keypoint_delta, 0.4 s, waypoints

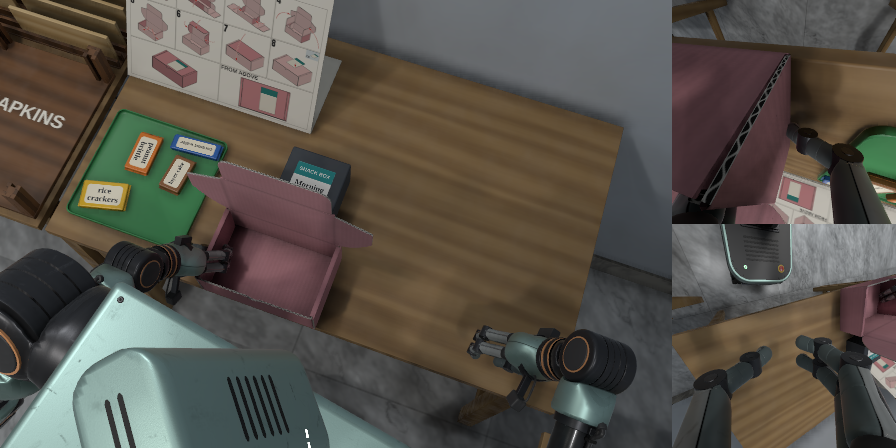R 246 1095 202, -37 91 21, -79 -42 43, 26, tips 0 -22 145, 12 21 146, -12 21 147. L -226 1259 428, 42 82 38, -87 26 41, 3, tips 0 10 143, 12 -10 143, -12 -11 146. Base. Camera 1279, 0 93 36, 100 0 0

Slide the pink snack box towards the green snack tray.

R500500500504502498496498502i500500500m500500500 L490502504503498499495500503t500477487i500517493m500521490
